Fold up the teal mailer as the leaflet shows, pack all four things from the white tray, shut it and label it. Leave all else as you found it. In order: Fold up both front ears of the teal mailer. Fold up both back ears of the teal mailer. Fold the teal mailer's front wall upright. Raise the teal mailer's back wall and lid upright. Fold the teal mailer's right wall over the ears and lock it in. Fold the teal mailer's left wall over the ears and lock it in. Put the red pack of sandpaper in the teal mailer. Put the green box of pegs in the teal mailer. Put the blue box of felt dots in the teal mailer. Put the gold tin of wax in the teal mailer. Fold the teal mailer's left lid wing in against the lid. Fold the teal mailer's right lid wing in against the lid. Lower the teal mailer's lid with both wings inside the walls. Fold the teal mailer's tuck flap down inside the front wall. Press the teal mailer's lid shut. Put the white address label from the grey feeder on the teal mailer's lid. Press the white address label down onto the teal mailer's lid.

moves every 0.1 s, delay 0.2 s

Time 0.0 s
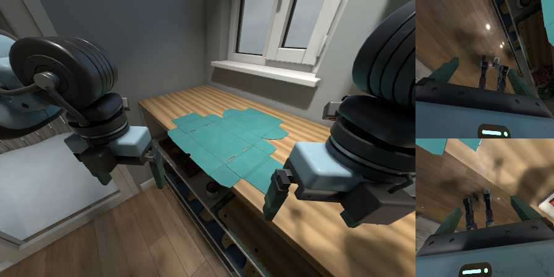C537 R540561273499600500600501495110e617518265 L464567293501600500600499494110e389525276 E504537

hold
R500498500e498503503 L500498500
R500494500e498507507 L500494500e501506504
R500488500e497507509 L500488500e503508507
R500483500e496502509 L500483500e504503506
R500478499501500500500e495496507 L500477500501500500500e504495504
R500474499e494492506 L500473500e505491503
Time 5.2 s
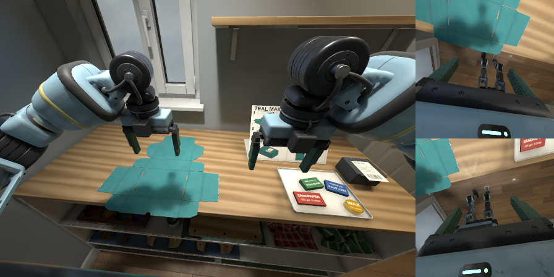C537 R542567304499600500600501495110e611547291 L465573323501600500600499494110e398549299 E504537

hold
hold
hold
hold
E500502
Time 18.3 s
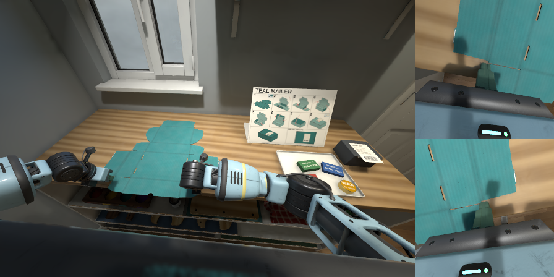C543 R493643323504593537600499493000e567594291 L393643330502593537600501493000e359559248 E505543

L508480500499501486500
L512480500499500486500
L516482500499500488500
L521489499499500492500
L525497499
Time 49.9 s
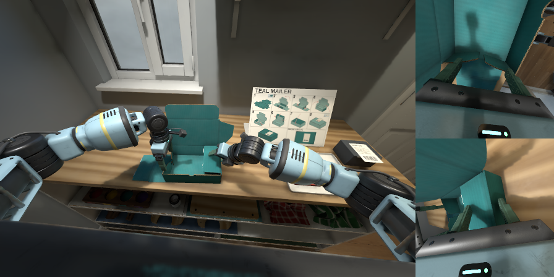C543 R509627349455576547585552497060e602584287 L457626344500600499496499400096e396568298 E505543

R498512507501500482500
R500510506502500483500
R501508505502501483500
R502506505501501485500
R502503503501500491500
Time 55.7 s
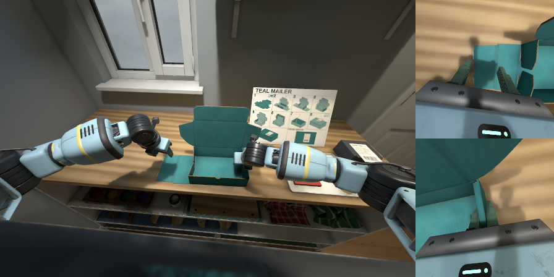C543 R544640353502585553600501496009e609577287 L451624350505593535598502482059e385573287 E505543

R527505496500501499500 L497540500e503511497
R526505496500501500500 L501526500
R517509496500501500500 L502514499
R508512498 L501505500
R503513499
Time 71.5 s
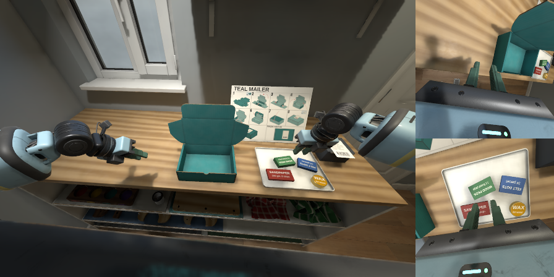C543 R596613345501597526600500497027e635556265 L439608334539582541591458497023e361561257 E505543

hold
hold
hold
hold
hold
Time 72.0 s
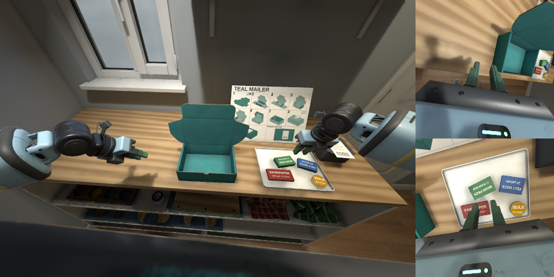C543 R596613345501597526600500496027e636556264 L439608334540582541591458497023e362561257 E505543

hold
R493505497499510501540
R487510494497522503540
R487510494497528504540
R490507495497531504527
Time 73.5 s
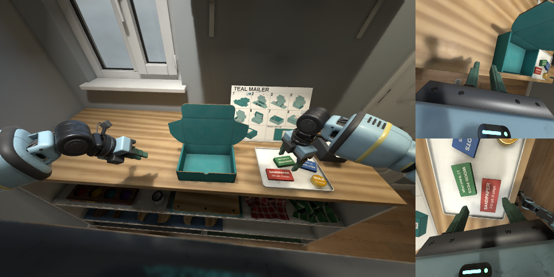C543 R584622339503600503520503402075e628563274 L439608334540582541591458497023e362561257 E505543

R487510494499512501500
hold
hold
hold
hold
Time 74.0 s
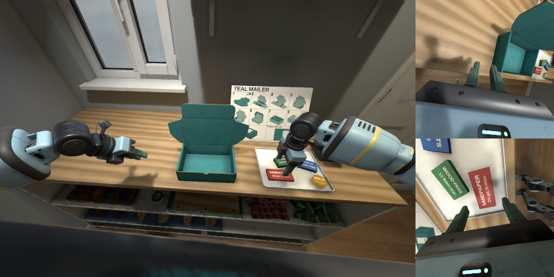C543 R579626336501600500494500400075e627565275 L439608334540582541591458497023e362561257 E505543

hold
hold
hold
R501500500
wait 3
R499519500
R499537501
R500536500
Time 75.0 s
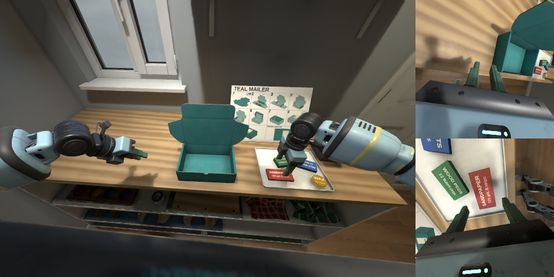C543 R579626336500600500494500400075e627565275 L439608334540582541591458497023e362561257 E505543

R500522501
R500517501
R500516499
R501510500
hold
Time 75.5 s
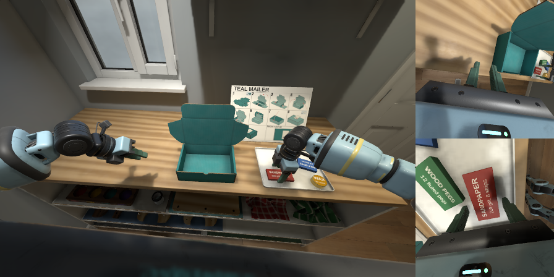C543 R579641336500600500494500400075e625572275 L439608334540582541591458497023e362561257 E505543

hold
R500500500500500500496
R500499500
R500499500500500500496
hold
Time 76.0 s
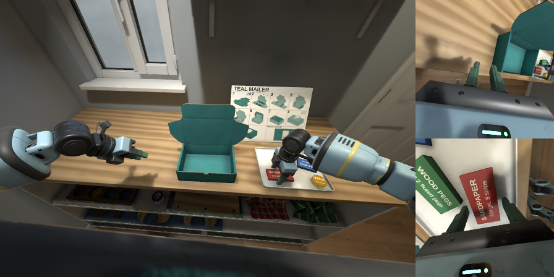C543 R579643336500600500494500400071e624573275 L439608334540582541591458497023e362561257 E505543

R500499500500500500496
hold
R501500500500500500496
hold
R500500500500500500496
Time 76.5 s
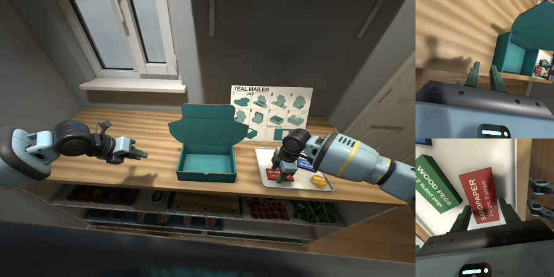C543 R579642336500600500494500400063e624572275 L439608334540582541591458497023e362561257 E505543

hold
R500500500500500500496
hold
R500497500500500500496
R499479500500500500505e503488501
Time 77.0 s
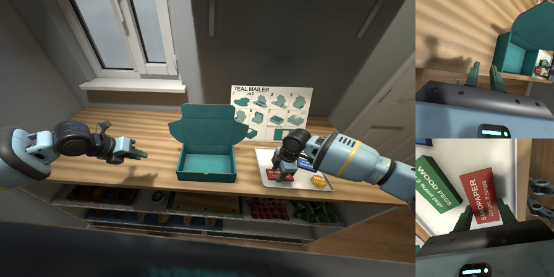C543 R579643336500600500494500400054e624572275 L439608334540582541591458497023e362561257 E505543

R496459502
R487453507
R476460512
R463470515
R453480515e470492528
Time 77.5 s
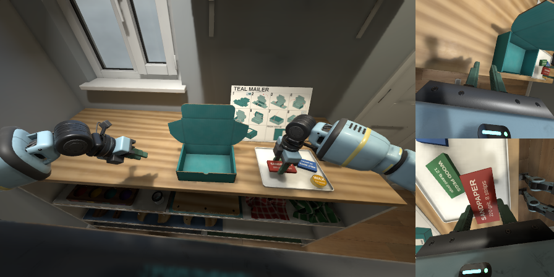C543 R575627338500600500494500400053e625567277 L439608334540582541591458497023e362561257 E505543

R444490510e465496528
R439496505501499500500e461500526
R438501502e458503524
R438501503e455503522
R437501503e452502521
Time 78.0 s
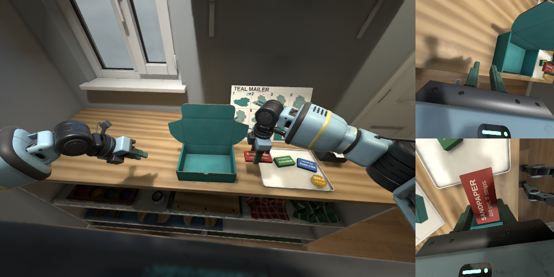C543 R547619343500600500495500400053e608564291 L439608334539582541591458497023e362561257 E505543

R437500503500499500500
R438500502
R438500502
R440500502
R444502503501499500500e446496502
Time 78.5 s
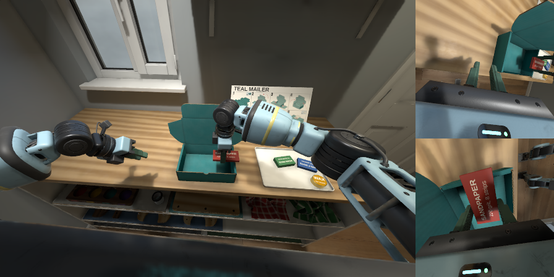C543 R513619343500600499496499400053e581565301 L439608334539582541591458497023e362561257 E505543

R453512503e452500498
R465525502501500500500e461508495
R480539501e474518493
R494544501e487521493
R501535501e495517494
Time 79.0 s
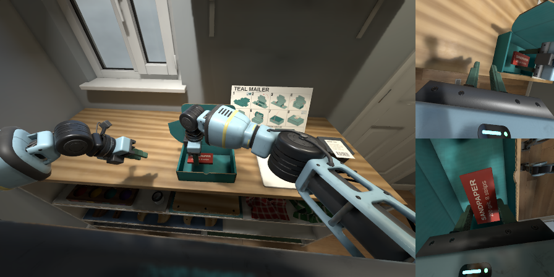C543 R487627344501600499496500400053e553566301 L439608334539582541591458497023e362561257 E505543

R502521500e498510496
R501514500
R500512500
R500507500
hold
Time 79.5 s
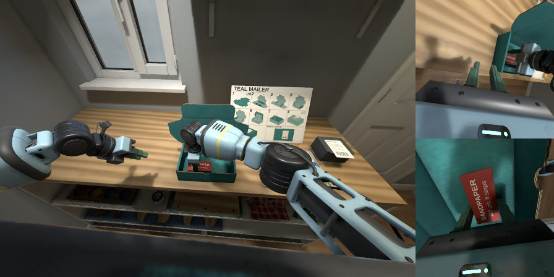C543 R487642344500600500496500400053e548573298 L439608334540582541591458497023e362561257 E505543

hold
R500500500500500500511
R500500500
hold
hold
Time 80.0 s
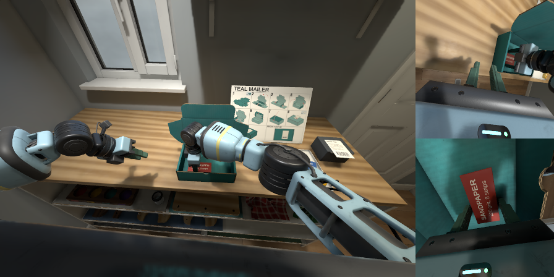C543 R487643344500600500496500400064e548574298 L439608334540582541591458497023e362561257 E505543

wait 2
R500478500
R500457500500499500500
R503448500501493499500
R509454498502485498500e517474508
R527468498503477497500
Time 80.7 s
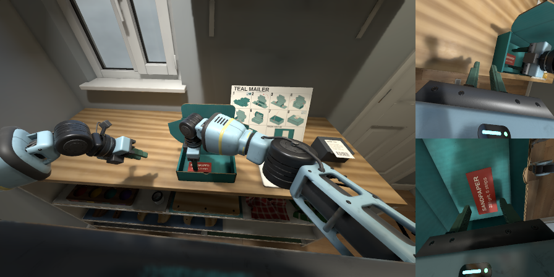C543 R487631344500600500498500400064e550570299 L439608334540582541591458497023e362561257 E505543

R545483498504471495500
R555495498504468495500
R556498498503468495500
R556501497503468495500e557493492
R555501497504468495500e556491488
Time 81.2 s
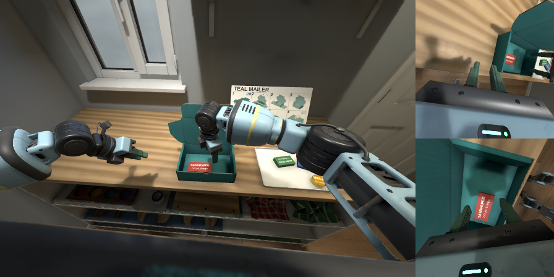C543 R507619344505599510546507412064e570562302 L439608334540582541591458497023e362561257 E505543

R556500497504468496500e555493483
R556500498504468496500e554494479
R557501499504468495500e552494475
R556502499504468495500e548495472
R554502504504468495500e543496470
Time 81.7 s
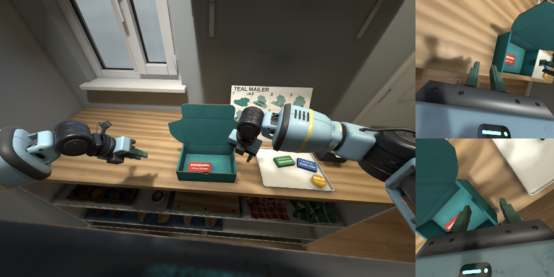C543 R538619343503598522589508455064e601558295 L439608334540582541591458497023e362561257 E505543

R554506508504469495500e538498470
R554509511503472496500e532500471
R553508513503477497500e526500474
R551507513502487498500
R550508512501495499500
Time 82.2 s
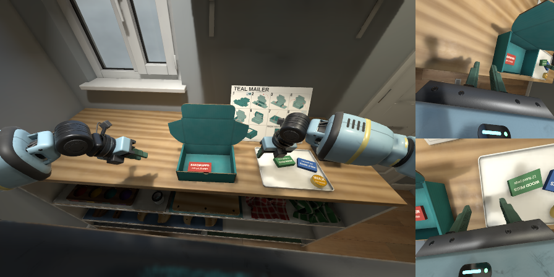C543 R567622347496595530600501509064e624557280 L439608334540582541591458497023e362561257 E505543

R549507513
R546507512
R528504507
R510501502
hold
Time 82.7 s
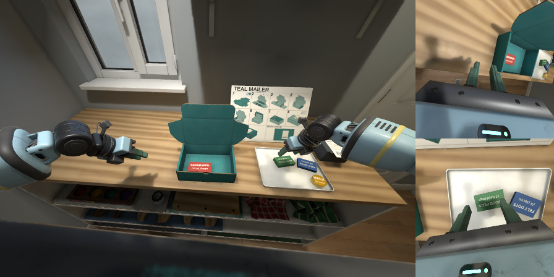C543 R593625354495595531599500517064e632558271 L439608334540582541591458497023e362561257 E505543

hold
hold
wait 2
R499501500
hold
hold
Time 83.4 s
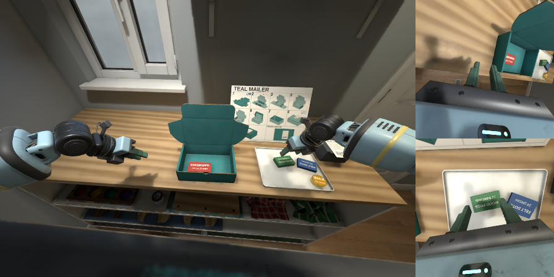C543 R594626354495595531599500517064e632558270 L439608334540582541591458497023e362561257 E505543

hold
R499518500500501500539
R498534500e494511505
R499534500e495510505
R500521501
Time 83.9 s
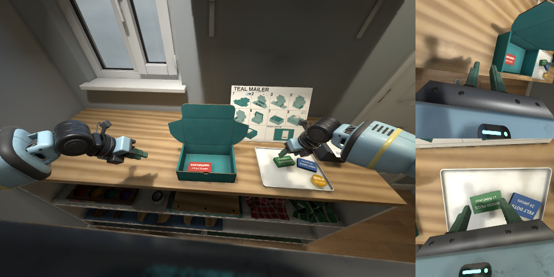C543 R593631354495595531599500516073e632560271 L439608334540582541591458497023e362561257 E505543

R500518499
R500514500
R500510500
hold
hold
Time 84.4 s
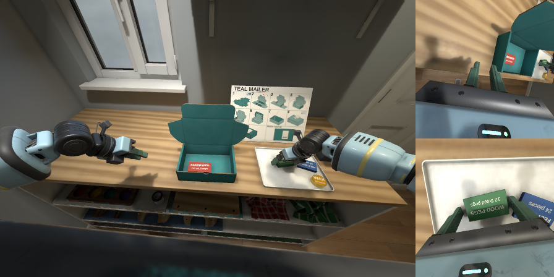C543 R593642354495595531599500516103e630564272 L439608334540582541591458497023e362561257 E505543

R500500500500500499496
R500499500
R500499500500500500496
hold
R501500500500500500496
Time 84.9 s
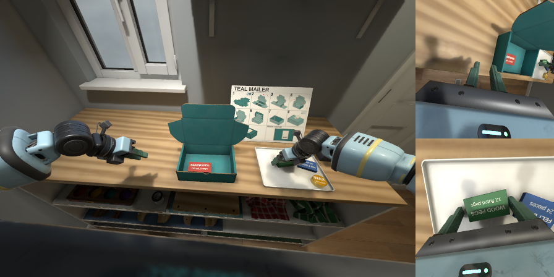C543 R593642354495595531599500516095e629565272 L439608334540582541591458497023e362561257 E505543

hold
R500500500500500500496
hold
R500500500500500500496
hold
